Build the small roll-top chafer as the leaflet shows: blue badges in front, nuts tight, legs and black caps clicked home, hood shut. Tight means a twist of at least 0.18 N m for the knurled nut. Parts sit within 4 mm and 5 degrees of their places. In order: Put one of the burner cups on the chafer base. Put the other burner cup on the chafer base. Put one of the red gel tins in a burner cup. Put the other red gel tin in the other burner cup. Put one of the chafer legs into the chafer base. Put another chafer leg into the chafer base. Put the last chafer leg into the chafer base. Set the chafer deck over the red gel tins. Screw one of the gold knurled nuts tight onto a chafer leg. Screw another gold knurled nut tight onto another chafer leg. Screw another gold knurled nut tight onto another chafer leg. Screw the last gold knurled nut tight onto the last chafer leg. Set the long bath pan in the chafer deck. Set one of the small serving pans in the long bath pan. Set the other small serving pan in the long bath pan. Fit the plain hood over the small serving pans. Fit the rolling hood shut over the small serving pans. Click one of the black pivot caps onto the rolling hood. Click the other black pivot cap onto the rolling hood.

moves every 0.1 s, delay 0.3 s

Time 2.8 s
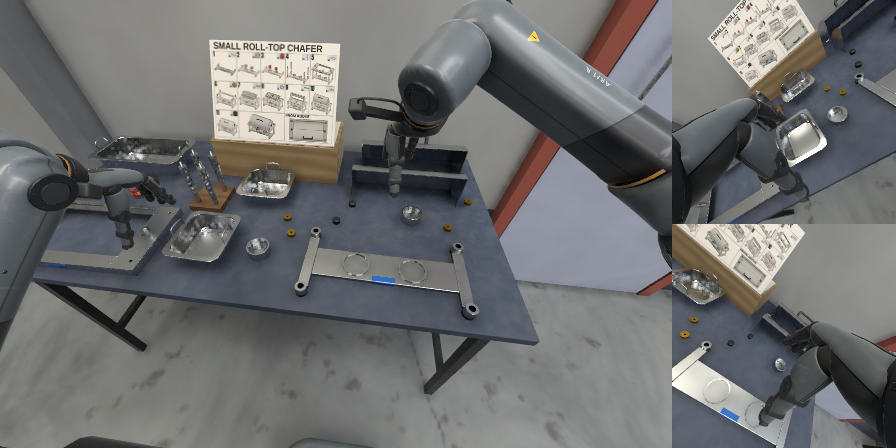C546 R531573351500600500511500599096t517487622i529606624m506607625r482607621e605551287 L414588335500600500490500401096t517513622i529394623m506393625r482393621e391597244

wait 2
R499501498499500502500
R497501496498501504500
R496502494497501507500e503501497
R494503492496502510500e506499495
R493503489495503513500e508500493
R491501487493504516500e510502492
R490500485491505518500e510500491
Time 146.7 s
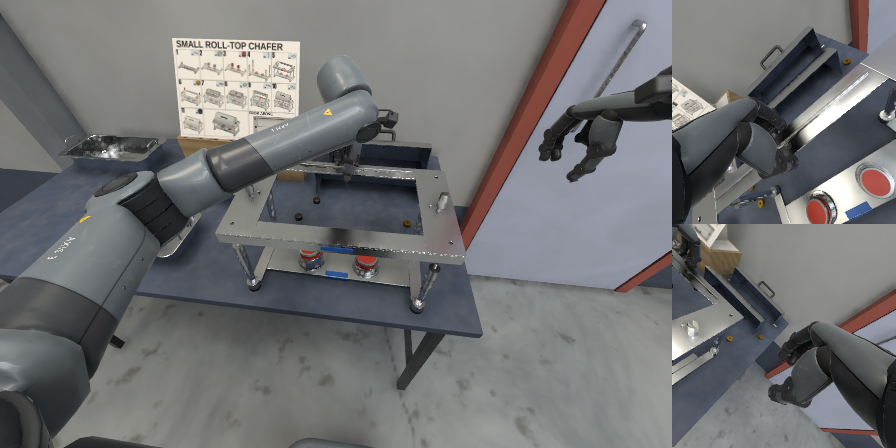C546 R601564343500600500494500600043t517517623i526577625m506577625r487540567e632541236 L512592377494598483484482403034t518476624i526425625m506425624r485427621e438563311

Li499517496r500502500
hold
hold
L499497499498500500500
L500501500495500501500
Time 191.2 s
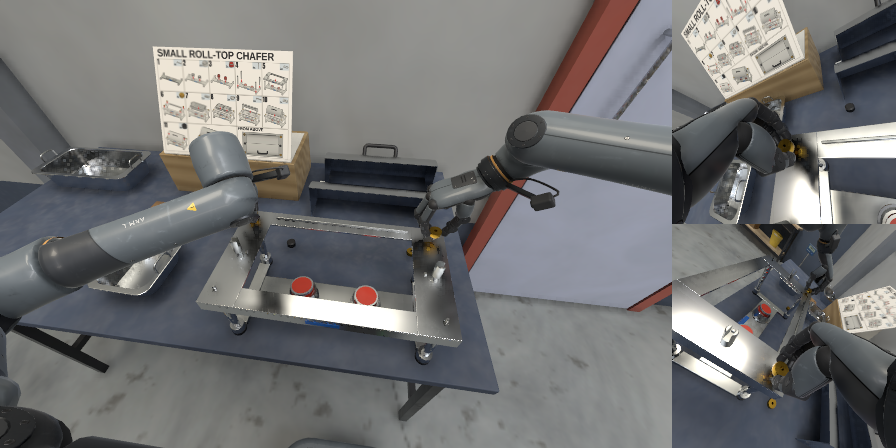C546 R558602340500600501401500515017t518531623i525567625m506563624r486543556e621532263 L456602355501600498536498407017t517469623i525435624m506435624r486457556e393574279

R499500501t502513496i499489497m500496499
R500499502t502511497i500490497m500498499
R500498502t501508498i500492498m500499500
R499499501
R499500500 Lm500504499
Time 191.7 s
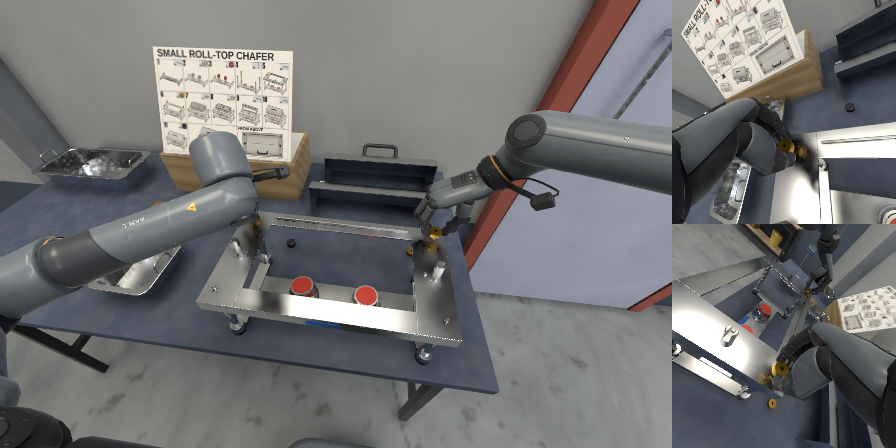C546 R558602340500600500401500515017t517531623i525566625m506563624r486543556e621532264 L456602355501600498536498407017t517469623i525435624m506435624r486457556e393574279

R499501500
R499502500
R500502500
R500502499t502510497m500498499
R501502499t502511497i500491498
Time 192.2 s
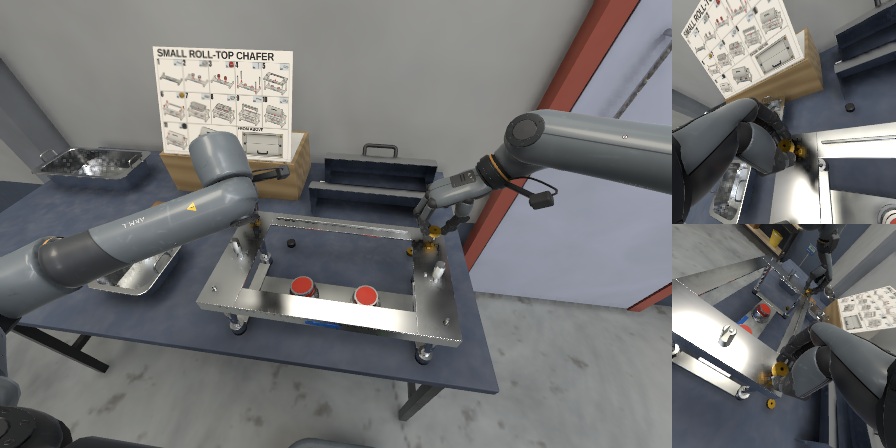C546 R557602341500600501401500515017t517531623i525566625m506563624r486543556e621532264 L456602355501600498536498407017t517469623i525435624m506435624r486457556e393574279

R501501500t502513496i500490497m500497498
R501500501m500496498
R501500501
R502499501t502508498i500492498m500499500
R502499501
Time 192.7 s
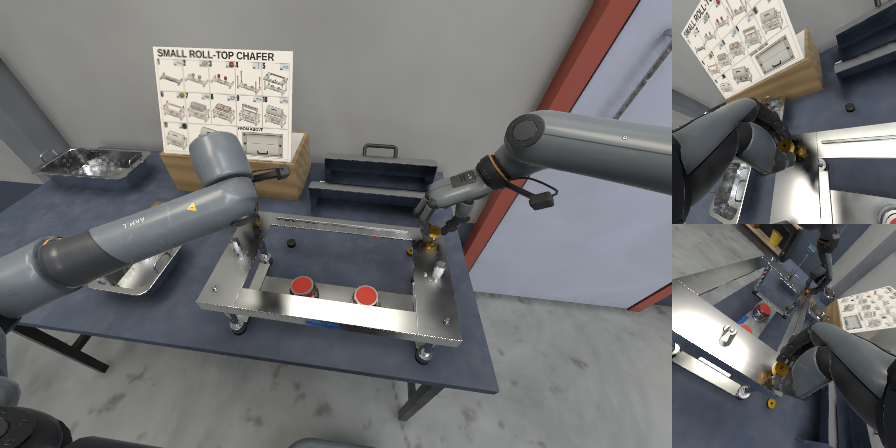C546 R557602340500600501401500515017t517531623i525567625m506563624r486543556e621532264 L456602355501600498536498407017t517469623i525435624m506435624r486457556e393574279

hold
R500501500
hold
R500502500
R499502500
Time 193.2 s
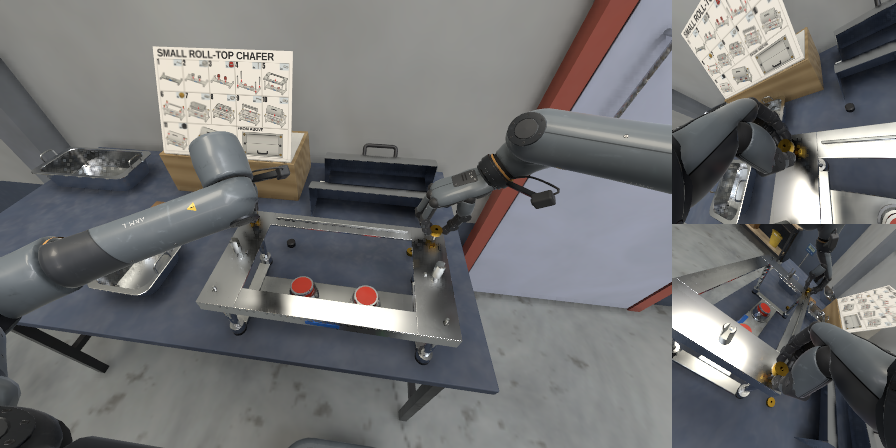C546 R558602341500600501401500515017t517531623i525567625m506563624r486543556e621532264 L456602355501600498536498407017t517469623i525435624m506435624r486457556e393574279

R499502499t502510497
R500502499t502511497i500491498m500497499
Rt502513496i500490497
Rm500496498
hold
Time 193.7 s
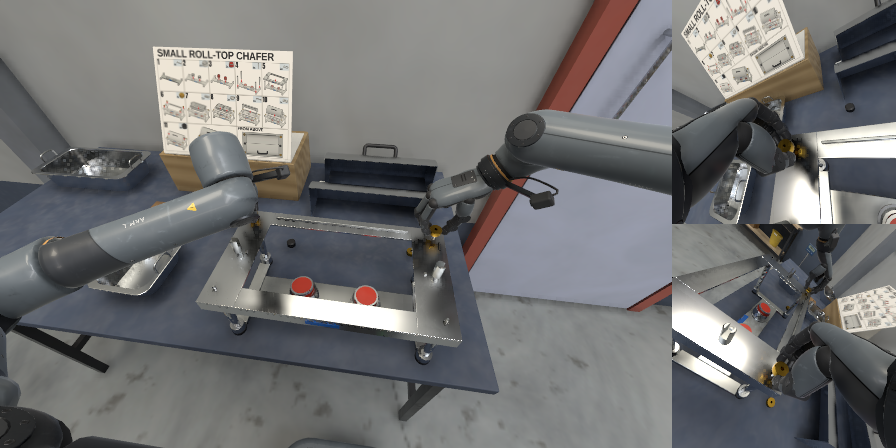C546 R558602341500600501401500515017t517531623i525567625m506563624r486543556e621532264 L456602355501600498536498407017t517469623i525435624m506435624r486457556e393574279

R500501500m500497499
R500500499
R501499499
R501500500t502511497i500491498m500498499
R500501501t502508498i500492498m500499500
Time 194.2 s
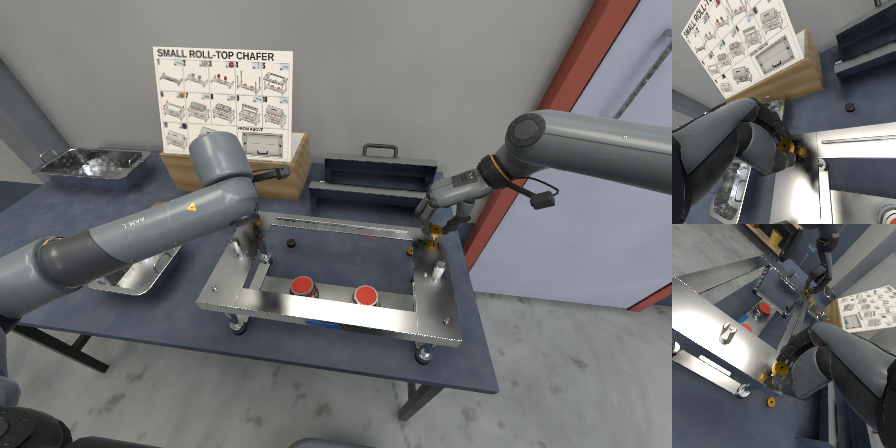C546 R558602341500600501401500515016t517531623i525566625m506562624r486543556e621532264 L456602355501600498536498407017t517469623i525435624m506435624r486457556e393574279

hold
R500501500
R500502500
hold
R500501500
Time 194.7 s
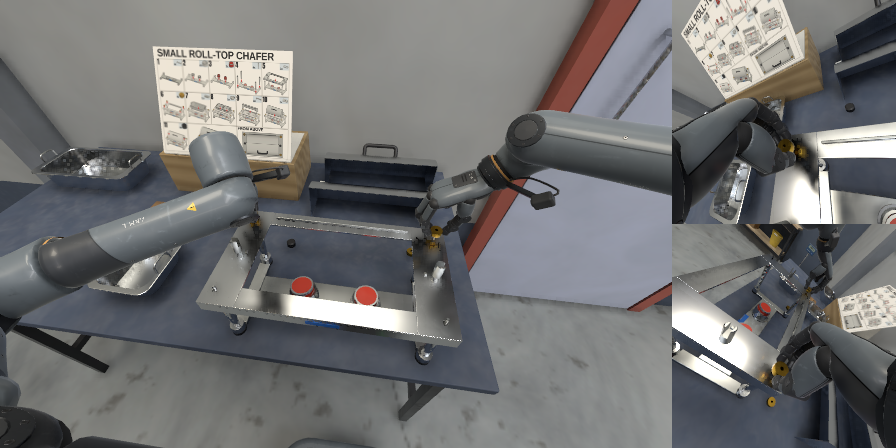C546 R558603341500600501401500515017t518531623i525567625m506563624r486543556e621532264 L456602355501600498536498407017t517469623i525435624m506435624r486457556e393574279

R500502500
hold
R500502500
hold
R499502500
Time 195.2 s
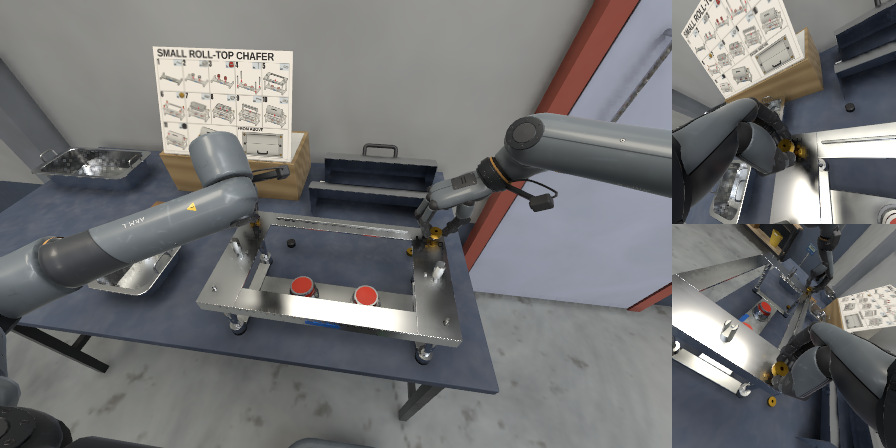C546 R558604341500600501401500515017t518531623i525567625m506563624r486543556e621533264 L456602355501600498536498407017t517469623i525435624m506435624r486457556e393574279

R499501500t501510497m500498499
R499502499t501509497m500499499
Rt501511497i500492498m500498499
R500502500t501510497m500499499
R500503500t502512497m500498499
Rt502513496i500491498
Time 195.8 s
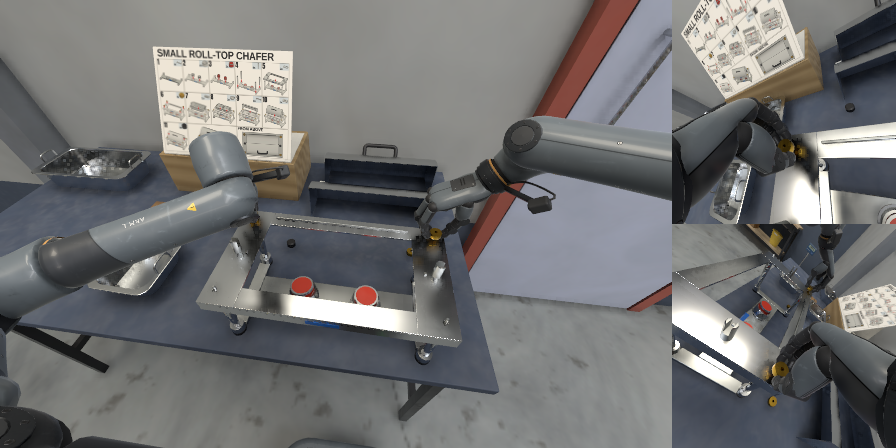C546 R558605341500600501401500515017t517531623i525566624m506562623r486543556e621533264 L456602355501600498536498407017t517469623i525435624m506435624r486457556e393574279

R500502500t502514496
hold
R500501500500500501500m500497499
hold
R500500500 L500500500
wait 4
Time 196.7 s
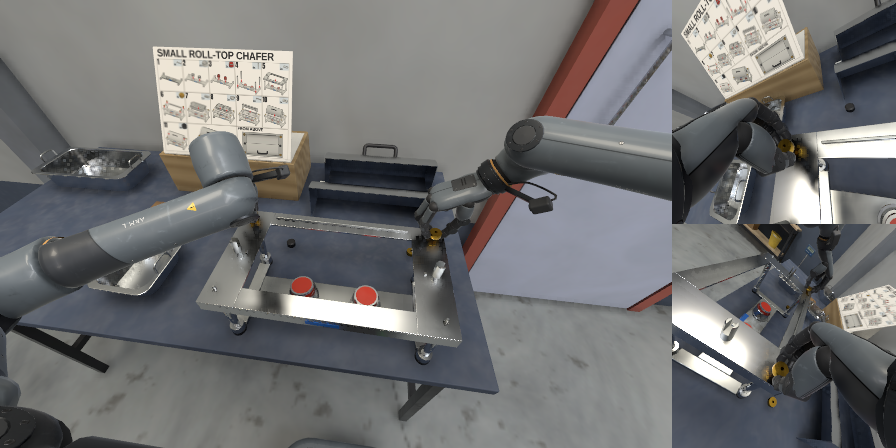C546 R558604341499600501401499515017t517531623i525566625m506562623r486543556e622533264 L456602355501600498536498407017t517469623i525435624m506435624r486457556e393574279

Rt502513497m500498500
Rt502508498i500493498m499500500 Lt500490497i500507498m500503499
R499500500500503500500 L500501500500503500500t500492497i500506498
R500501500500517499500 L499502500500517500500t500492498i500505498
R501501500500532499500t501507498i500494499e506485480 L499502499500532500500t501492498m500502499
R501501500500538500500t501510498i500493499 L498502498500537500500t501487497i500506499m500504499
R501501500501535501500t502512497i500491498m500497499 L498503499499535500500t502485496i500508498m500505498
R501501500501532501500t502513496 L499503500499533500500i499510497m500506498
R501501500500531500500t502510497m500498499 L499503501499532499500t501489496
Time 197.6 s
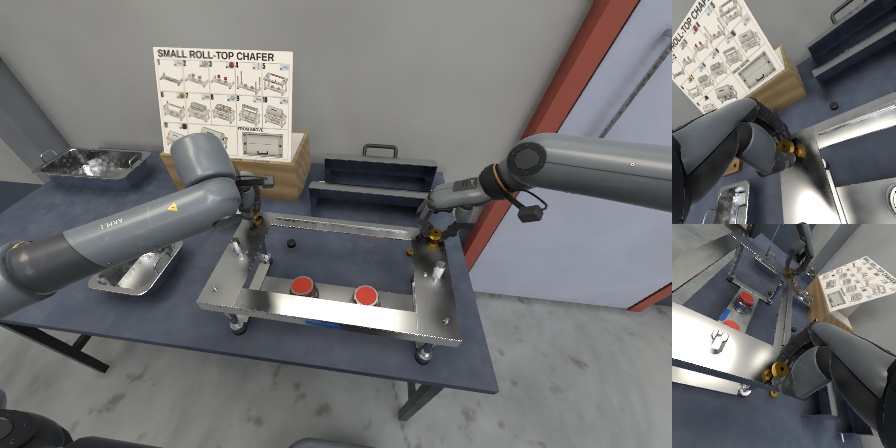C545 R559605341500600500411500546017t517531623i525567625m506563624r486543556e623530260 L456603355500600498504498400018t516469623i525435624m506435624r486457556e389571274

R500501500500533500500t502509498i500492498m500499500e505510494 L498503501499533499500t500489497i500509498
R500502500500536500500t502508498i500493498e506519498 L498503500500535500500m500505499
R501501500501539500500t502508498i500493498m499500500e504521504 L498504500500538500500t501487497
R501501501500543500500t502507498 L498504501499543500500t501488496
R501502501500549500500t501506499i500494499 L498504501498548501500t501490497i500507498m500504499
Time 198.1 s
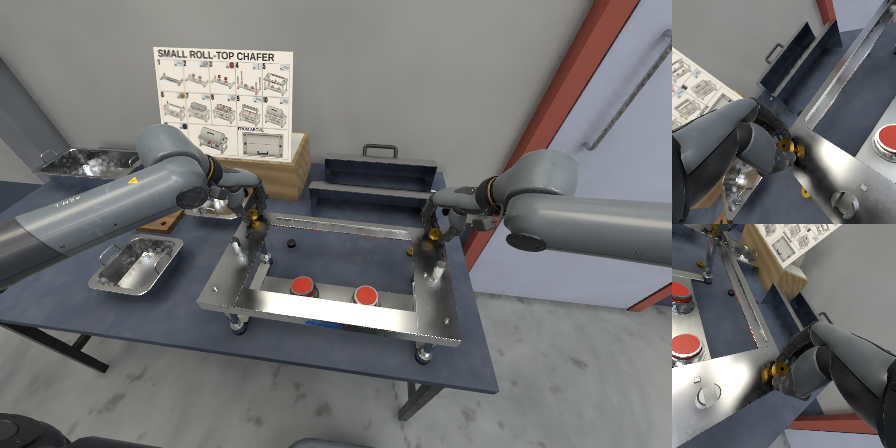C546 R559604340500600501463499593017t517531623i525566625m506562624r486543556e626531253 L456602355499600499438498422017t516468623i525435624m506435624r486457556e384563268

R500502501500553500500t500503499i500498499 L498505501498552501500t500496499i500503499m500502499
R500501501500551500500t499500500i500501500 L500504501499551500500t500501500i500500499m500500499
R499501502500517499500t500499500i500502500m500501500 L501504501499518500500t500502500i500499500m500499500
R499500502500474499500i500503500m500503500 L501503500499475501500t500502500i500498500m500498500
R500499499499452500500t502500499 L500500498500452501500
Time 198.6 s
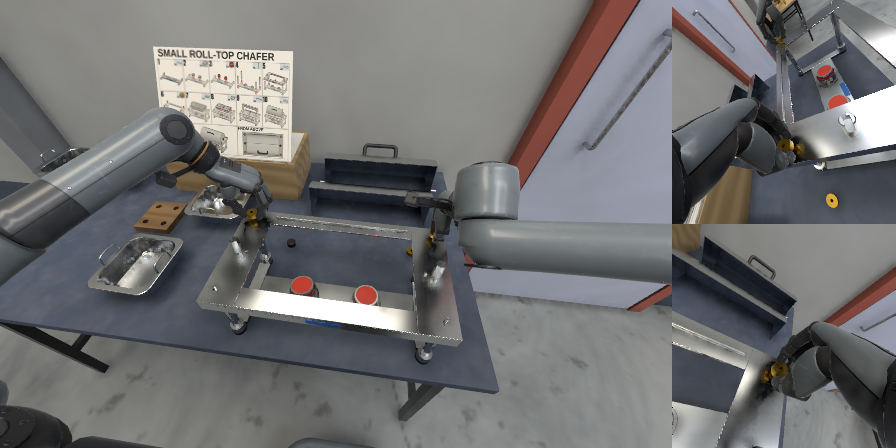C546 R559604340501600501551498586019t516529623i525566624m506562624r486543556e621537268 L456602355498600501400498500018t516469623i525434624m506434624r486457556e393569281

R500498498500448500500t501501499i500501500e515491464 L500500498501448500500m500499500
R500499500500451500500m500502500r500500501 L501500501501452499500m500501500
R500499501500456500500r500499503e504488482 L501501502501457499500e494504486
R500500501500459501500 L501500501501461500500
R500499501501462501500i500499500 L501499500501463500500e503513501
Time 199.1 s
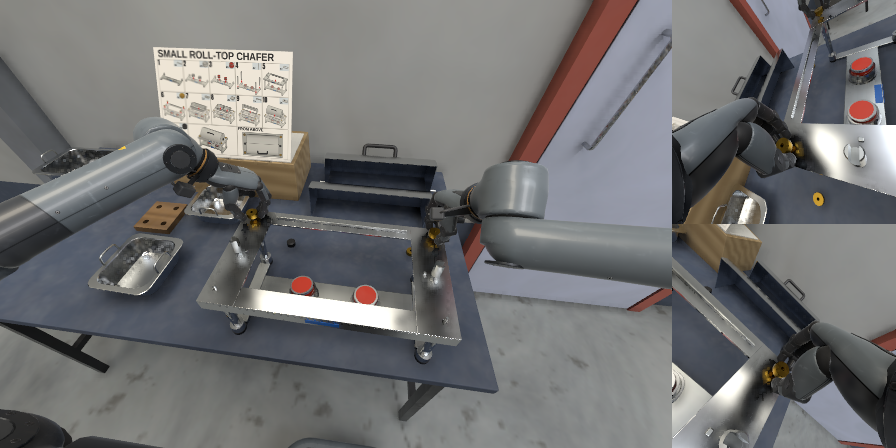C545 R558604340501600501480499598024t517527623i526569625m506566624r486543556e626535254 L456603355498600498426497433022t516471623i525432624m506432624r486457556e385563270

R501498501501465501500t500499501m500501501r500499504 L502500500501465500500
R501499501500466500500i500499500r500498508 L502500500501466500500i500498501m500500501r500502505
R500499501500463500500t500501501i500497500m500499501r500499507e497512516 L501499501500463500500t501499501i500502501m500503501r500503510
R500499500500460500500t501507498i500496499m500497499r500500503e497525521 L500500501500459500500i500503500
R500499500500468501500t502519495i499490498m500491497r500501498 L501500501501468501500t501500500m500501500
